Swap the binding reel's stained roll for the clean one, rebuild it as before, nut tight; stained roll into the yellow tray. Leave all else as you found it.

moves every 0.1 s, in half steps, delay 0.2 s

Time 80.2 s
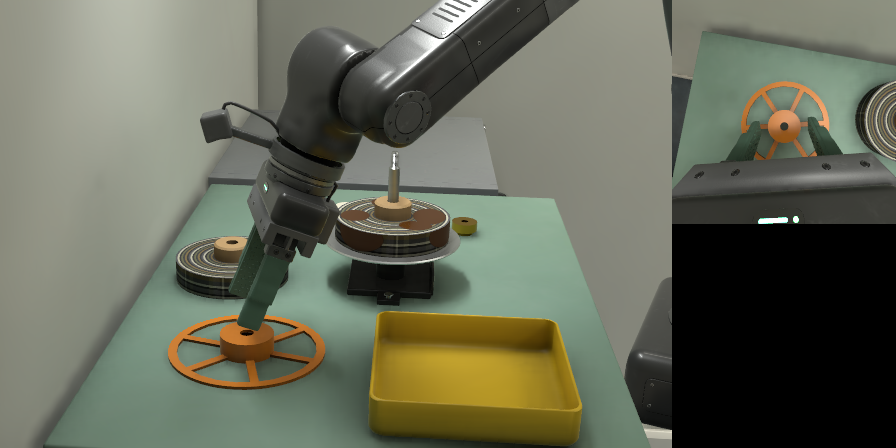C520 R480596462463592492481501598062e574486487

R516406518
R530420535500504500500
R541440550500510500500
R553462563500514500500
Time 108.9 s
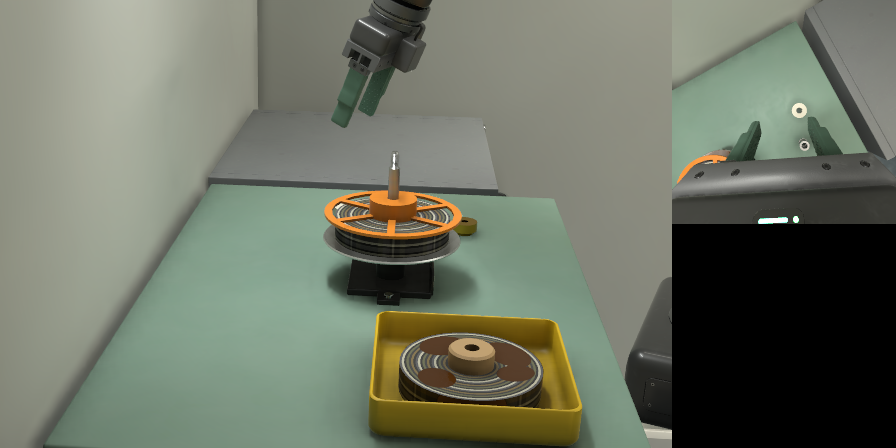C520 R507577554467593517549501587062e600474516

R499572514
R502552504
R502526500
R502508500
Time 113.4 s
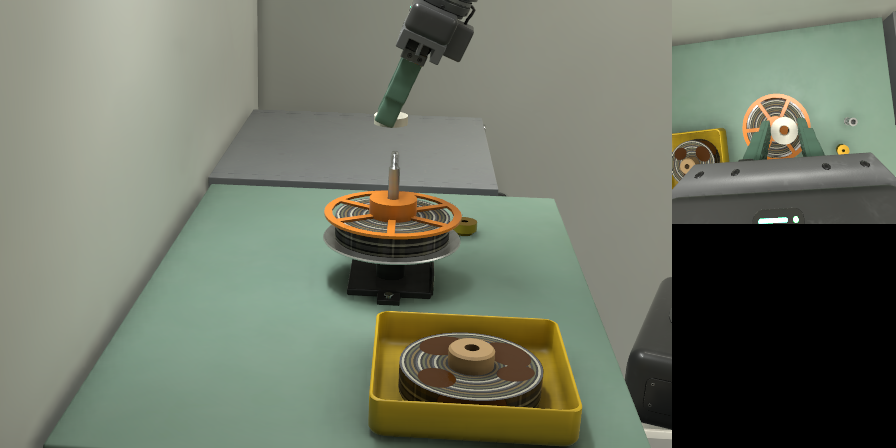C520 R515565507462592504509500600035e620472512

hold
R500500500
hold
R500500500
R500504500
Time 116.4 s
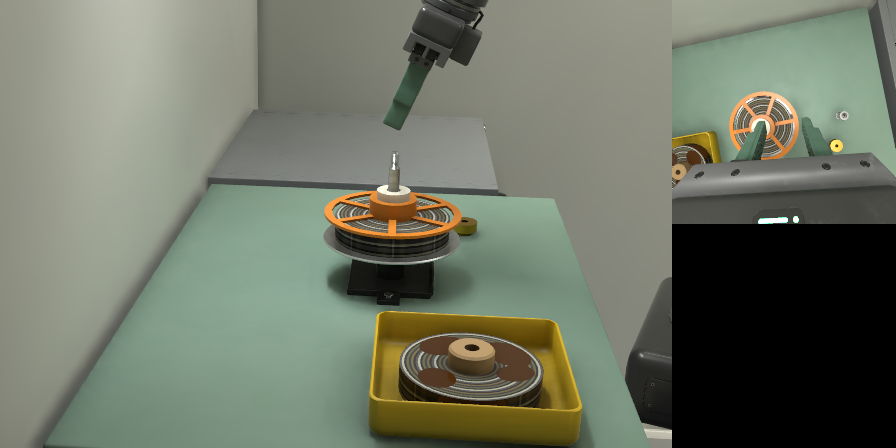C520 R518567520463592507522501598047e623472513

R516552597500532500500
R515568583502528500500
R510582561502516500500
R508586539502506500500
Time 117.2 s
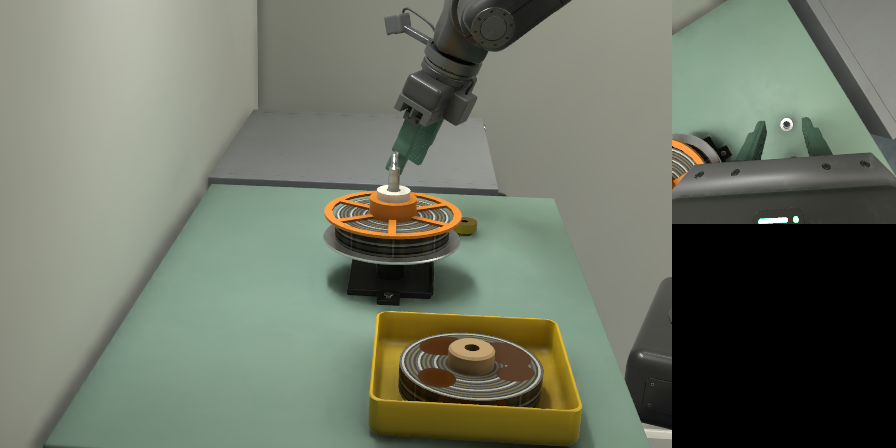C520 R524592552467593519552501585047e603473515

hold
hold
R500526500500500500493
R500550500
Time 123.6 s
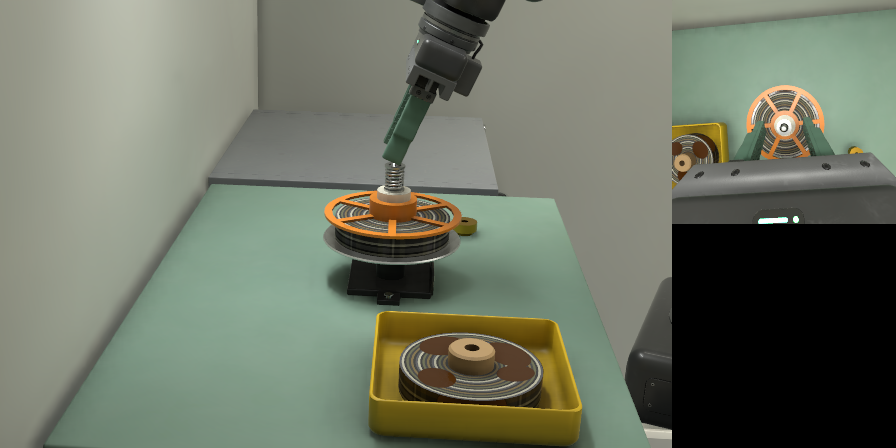C520 R517570505462592503507500600050e618472511

R533494551496516482500
R548508571496520478500
R557518583494524477500
R559522582493524475500
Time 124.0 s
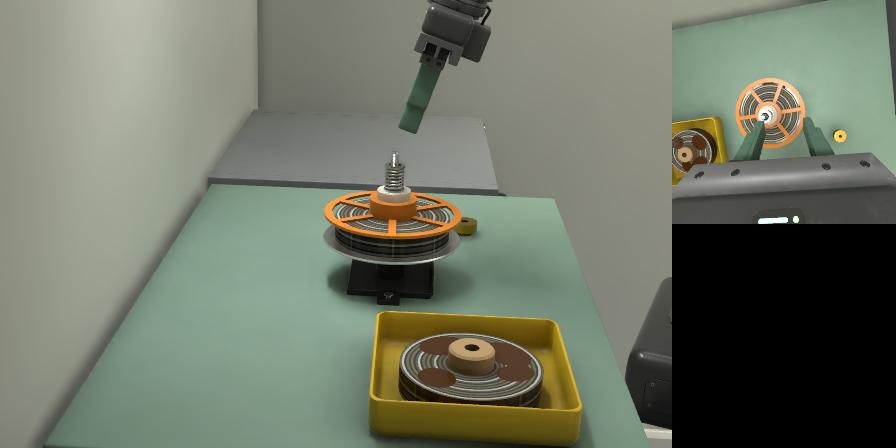C520 R524567517473596503519502598050e624472513

R554530577493524473500
R549540569493524473500
R542554560496520478500
R535568551499514486500
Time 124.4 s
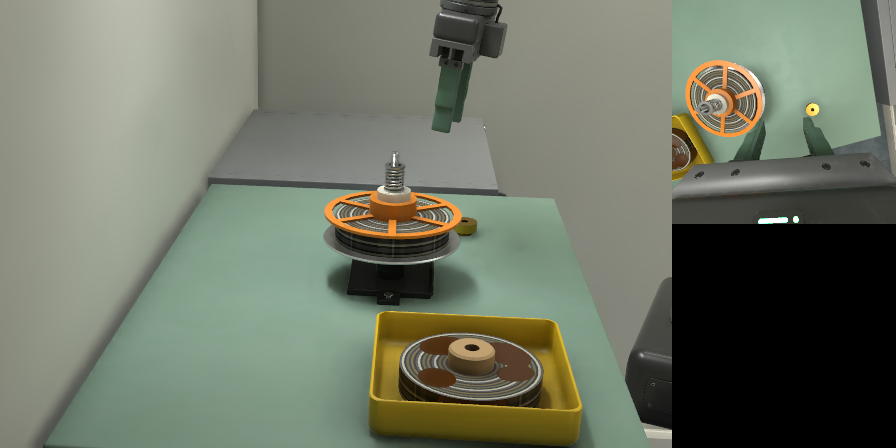C520 R535572532490600501535503594050e622472513

R526580542501508492500
R517584528
R510574515
R505558506
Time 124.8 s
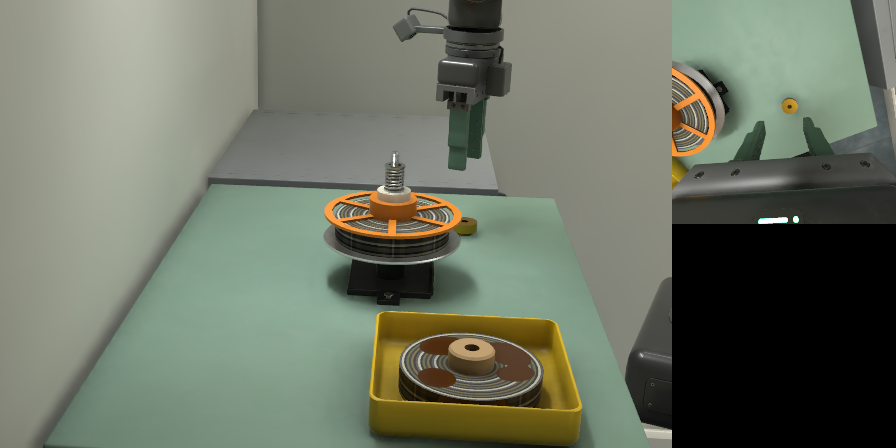C520 R542588542500600499543501590050e611472514

R502536502
R502514500
hold
hold
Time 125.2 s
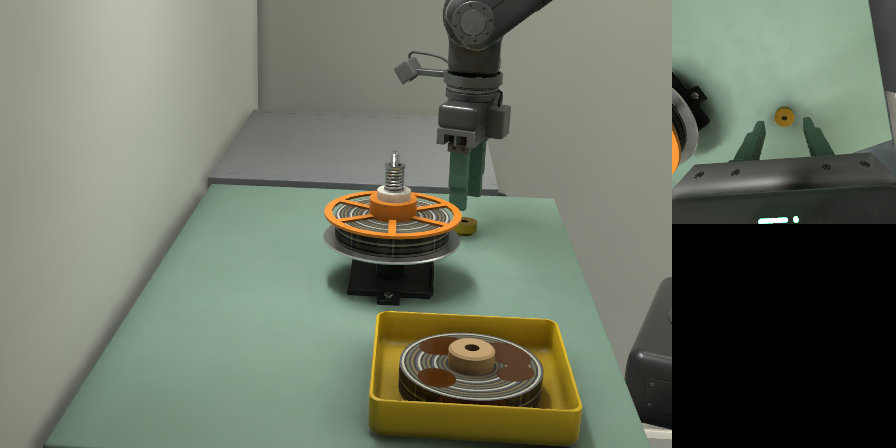C520 R543599544500600500543500590050e601474516

R500520500
R500542500
R502546500
R502534500
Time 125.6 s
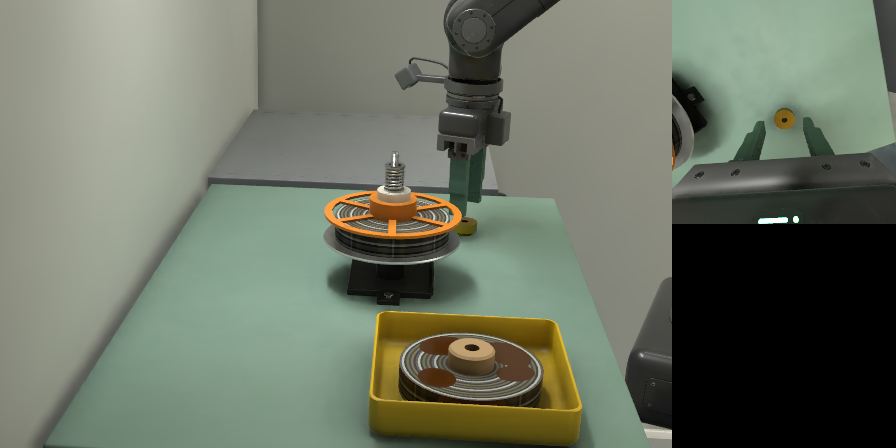C520 R543602543500600500543500590050e599474517

R500518500
hold
R502500500
hold
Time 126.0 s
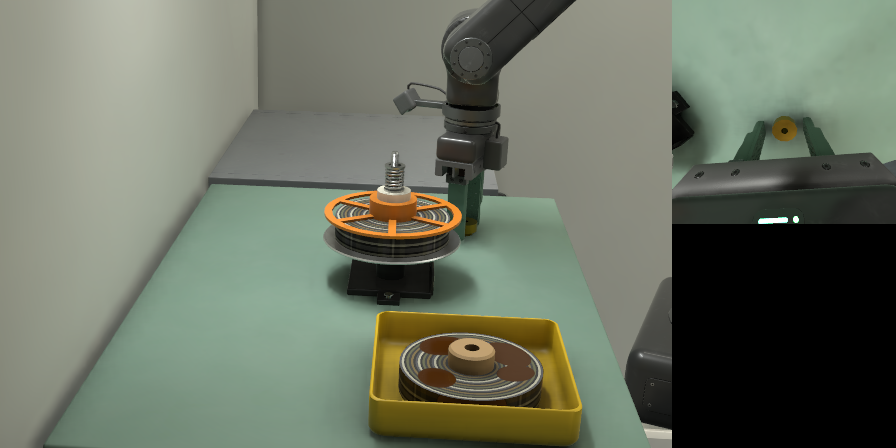C520 R543608544500600500543500590050e592476518

hold
R500500500498498500500
R500500500498498500475
R502498500500500500500
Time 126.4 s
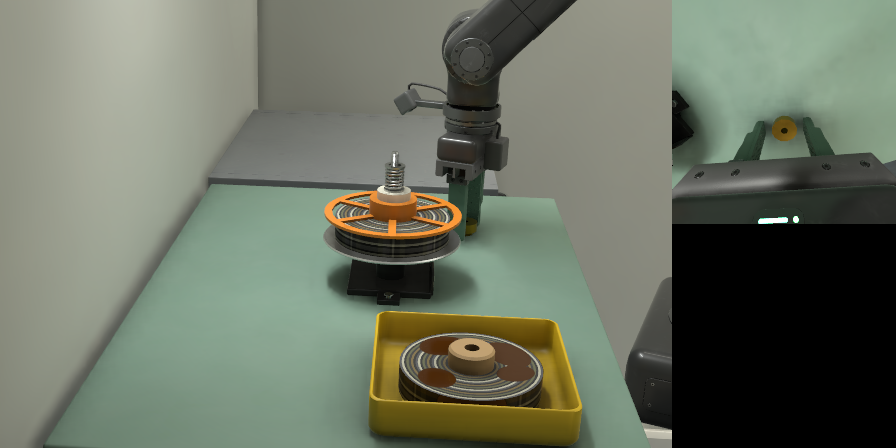C520 R543608543500600500543500590050e592476518

R502498500
hold
hold
hold
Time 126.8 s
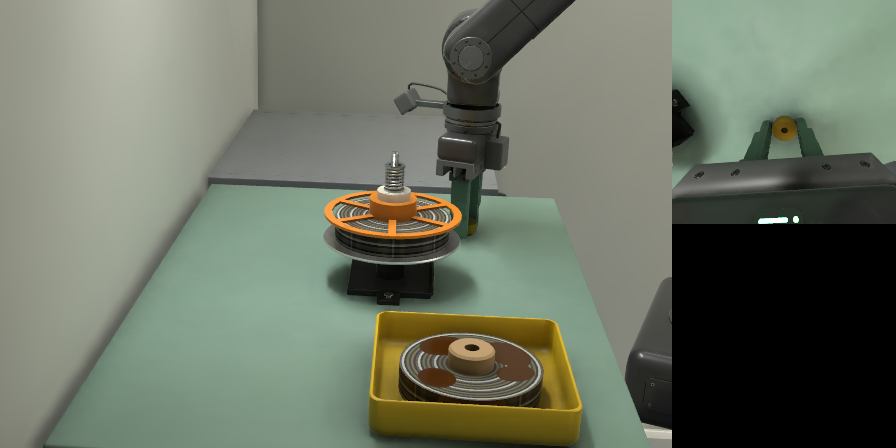C520 R543608543500600499542501591029e592476518

R500494500
R500486500500500500495
R500462500
R502432500
R502408498
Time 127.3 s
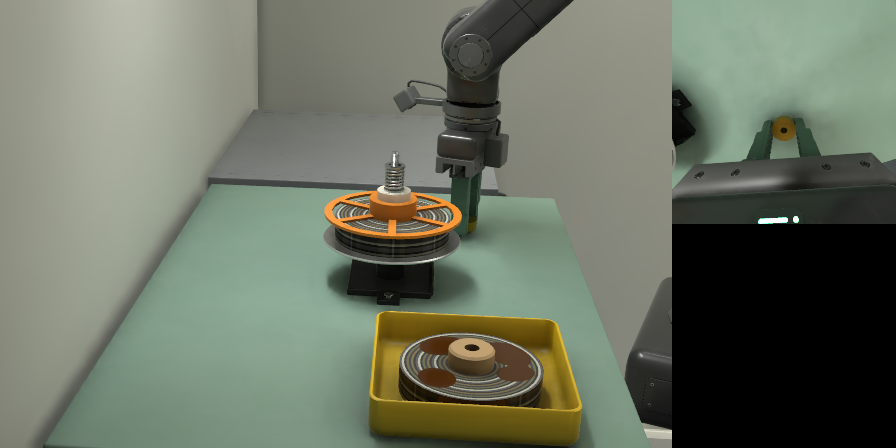C520 R543607543500600499542501591029e593475518

R500398496
R493398489
R486402477
R476414462500494500500
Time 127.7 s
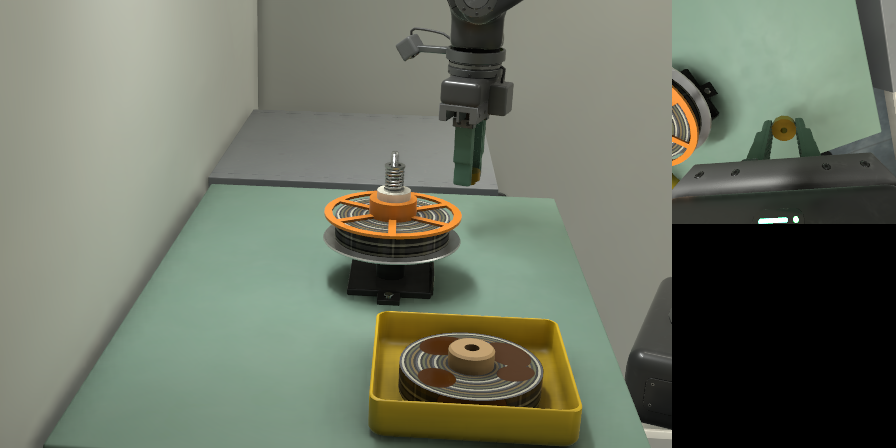C520 R542586543500600499543501590029e613472514

R466428447500482500500
R455446434500474500500
R448466425498470500500
R445482417498468500500
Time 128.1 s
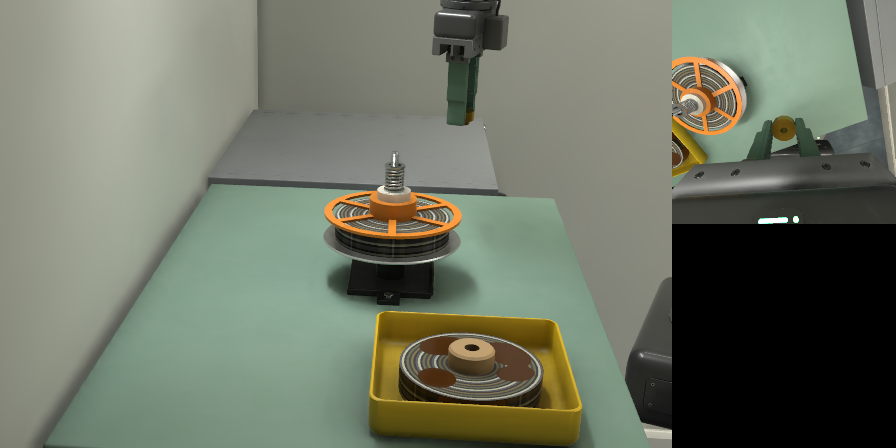C520 R536568533500600500534500594029e618472513

R445492413500468500500
R447502419500472500500
R454510428498476500500
R466518447498482500500
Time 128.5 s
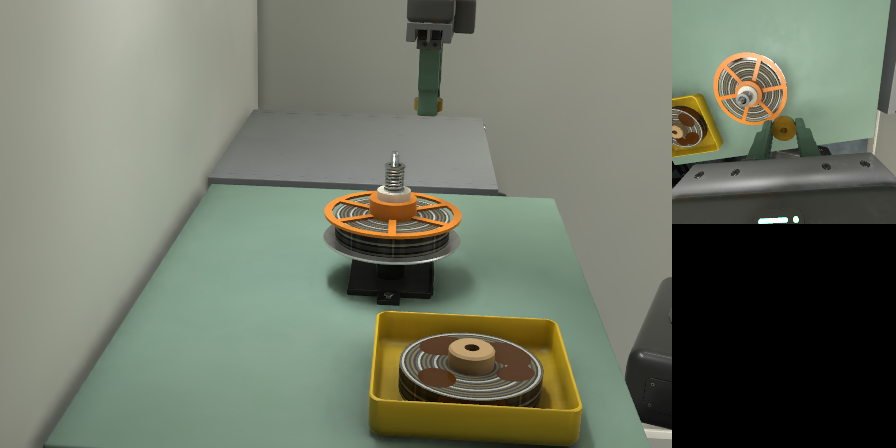C520 R524564515500600500511500599029e609472510

R479526470498490500500
R491524487498494500500
R498510496
hold
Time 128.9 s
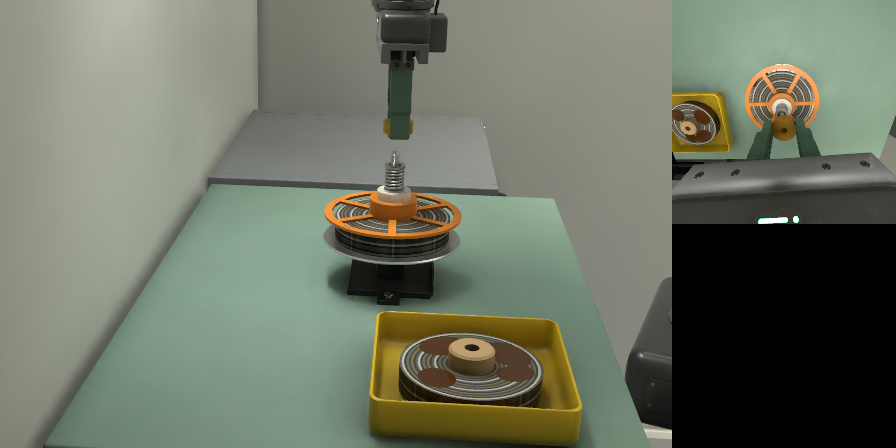C520 R517569505501600499500501600029e602473508

hold
R502500502
R502502502
R502504502
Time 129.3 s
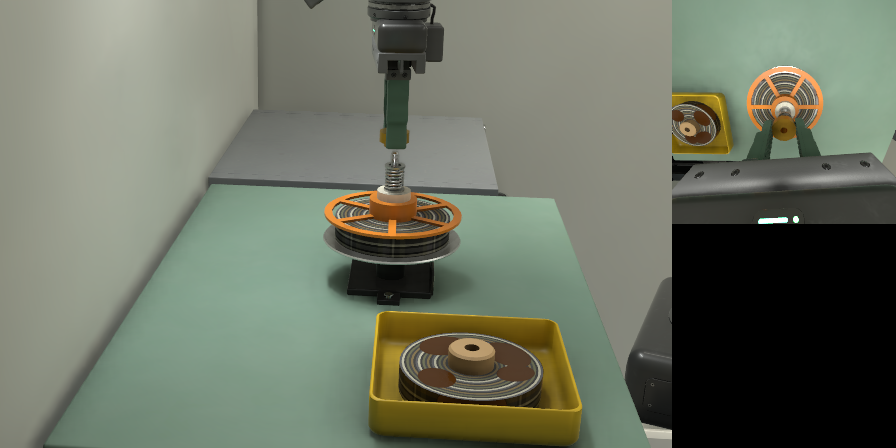C520 R517569505501600499499501600029e602473508

R502508502
R502510502
R502510502
R500508500
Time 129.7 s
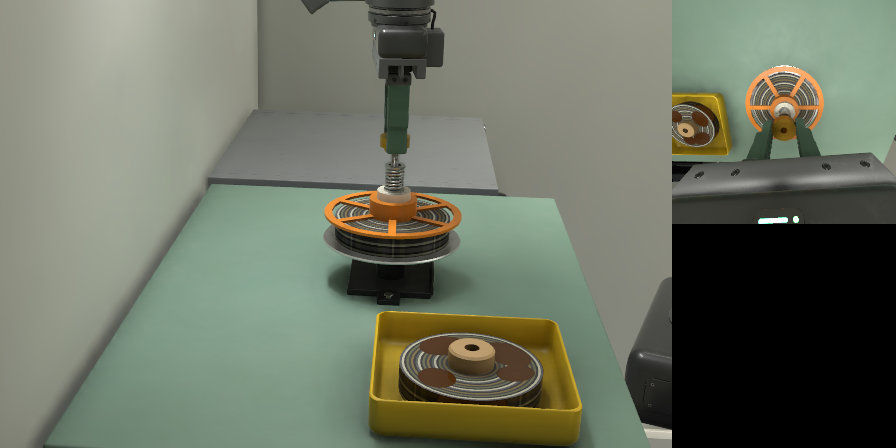C520 R517571505501600499499501600029e601474508

R500508500
R502510500
R502510500
R500498500
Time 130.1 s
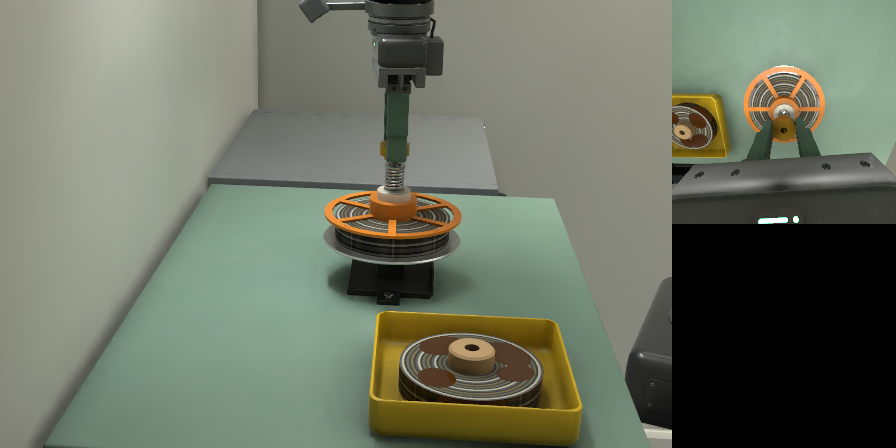C520 R517573505501600499499501600029e600474508

hold
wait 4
R500498500500546500500
R500498500500594500500
R500500500502610500500
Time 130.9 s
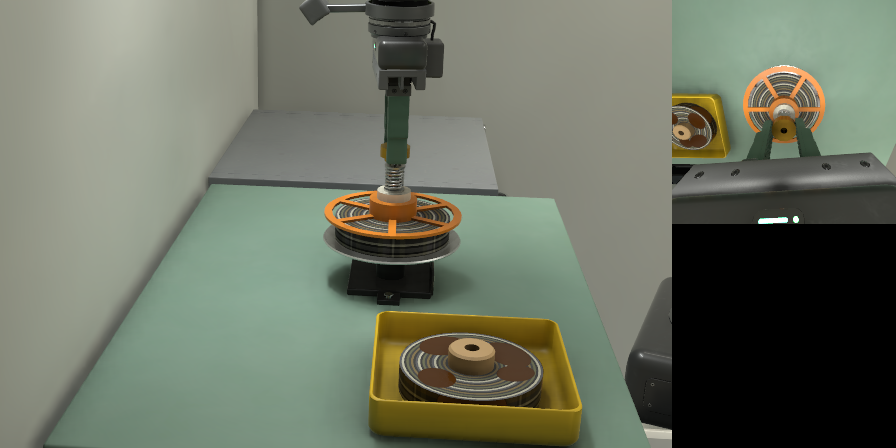C520 R517574505501600499499501600029e600474508

R500500500502610500500
R500500500500610500500
R500500500500610500500
R500500500502610498500
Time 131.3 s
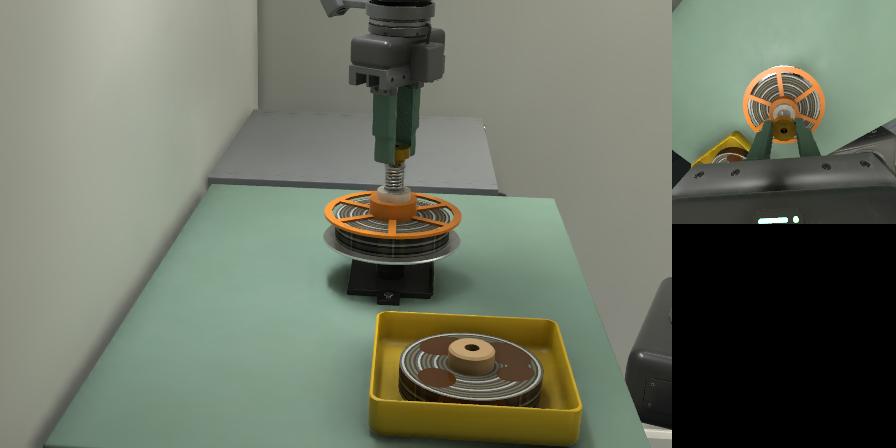C520 R517574505500600500568500573029e600474508

R500500500500610498500
R500500500500610498500
R500500500500610498500
R500500500500610498500
